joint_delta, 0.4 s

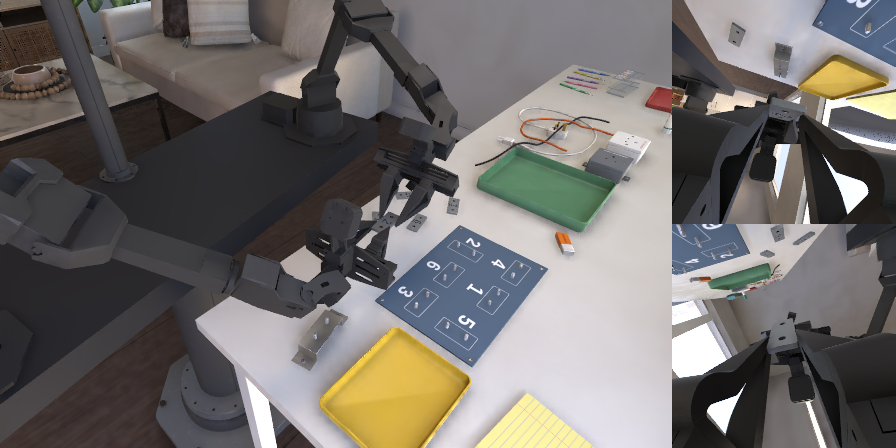R joints 37 49 71 109 56 -124, 487 49 155, 3 100 -5, -100 3 1, 24. L joints 26 32 79 63 59 -96, 490 82 160, -4 -84 -55, 100 -3 -2, 29. Camera 731 -447 613, -43 64 -63, 83 56 1

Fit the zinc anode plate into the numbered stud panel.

R499500500501499500514 L501501500500501501485
